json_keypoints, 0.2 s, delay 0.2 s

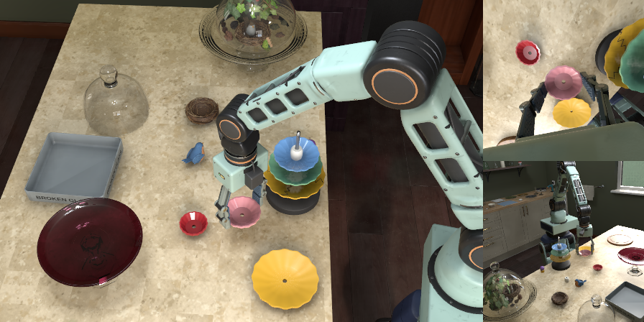R 485 -102 93, -1 0 -100, -59 -81 0, 79. Base. Camera 304 623 1143, 16 -62 -77, -97 -24 0
{"arm": {"points": [486.1, -101.5, 213.4, 514.6, -61.9, 93.2, 456.1, -141.4, 93.6]}, "base": [0.0, 0.0, 0.000]}

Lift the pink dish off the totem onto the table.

{"arm": {"points": [485.7, -100.1, 152.3, 513.1, -62.8, 32.2, 458.1, -137.6, 32.3]}}
